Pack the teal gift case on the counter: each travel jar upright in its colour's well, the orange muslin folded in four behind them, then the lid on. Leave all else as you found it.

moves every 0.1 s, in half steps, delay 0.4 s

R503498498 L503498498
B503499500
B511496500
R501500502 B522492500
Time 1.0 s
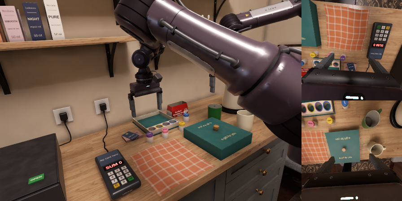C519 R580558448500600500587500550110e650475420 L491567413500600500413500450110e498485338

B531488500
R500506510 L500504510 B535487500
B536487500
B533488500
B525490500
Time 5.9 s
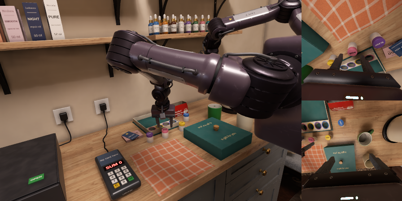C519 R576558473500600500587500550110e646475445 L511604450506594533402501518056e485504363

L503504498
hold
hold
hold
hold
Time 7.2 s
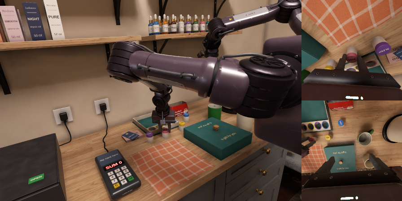C519 R576558473500600500587500550110e646475445 L511610450507594533402501518034e484510364

L492448506
L481438515
L461450532501500502500e512480513
L444474545e516490528
L439492552
L445506547501498502500
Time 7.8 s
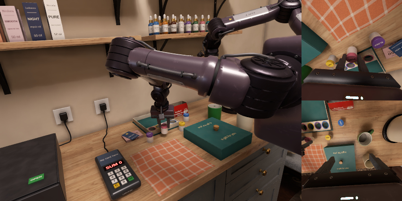C519 R576558473500600500587500550110e646475445 L509602452507594533402501518034e484507363

L465518527
L487522510
L499516498
L500504497
hold
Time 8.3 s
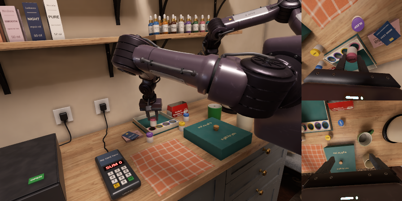C519 R576558473500600500587500550110e646475445 L495599464506594534401500517034e487506369

hold
L500506497
L499514496
L499520496
L502522496
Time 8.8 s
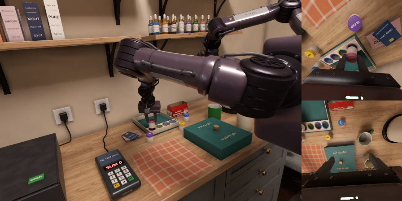C519 R576558473500600500587500550110e646475445 L494601465505594534401499517034e487508370

L503524498
L502520499
L502510499
hold
hold
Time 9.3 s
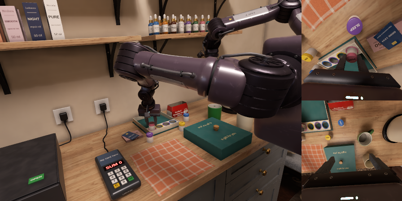C519 R576558473500600500587500550110e646475445 L493607464505594534401500517034e487510371

L502498496500500500510
hold
L502498499
hold
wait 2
L503496498
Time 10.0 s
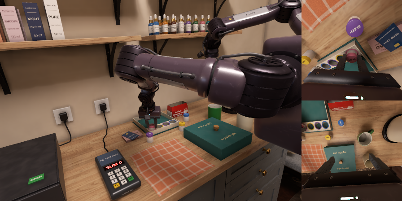C519 R576558473500600500587500550110e646475445 L493609464505594534401500517034e487512371

L502482499e506488505
L504464499500500500511
L529454498
L554456499
L577474502
L591496504
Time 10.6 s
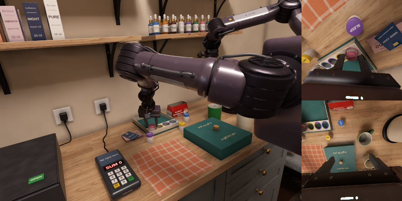C519 R576558473500600500587500550110e646475445 L493607464505594534401500517044e487511371

L596506505e524498535
L596506505
L595504503
L591504501
L570504500
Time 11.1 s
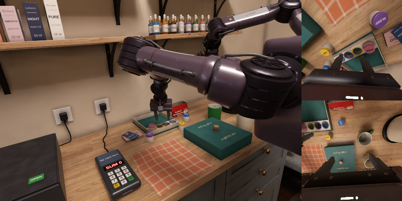C519 R576558473500600500587500550110e646475445 L511600465505594534401500517055e489507373

L546502500e520502523
L522500499e512498513
hold
hold
hold
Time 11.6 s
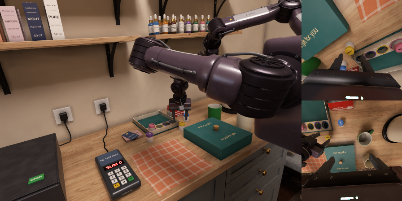C519 R576558473500600500587500550110e646475445 L534602466505594534401499517055e496507382

hold
hold
L499516498499500498500
L499534498
L500538497
L500530497502500499473
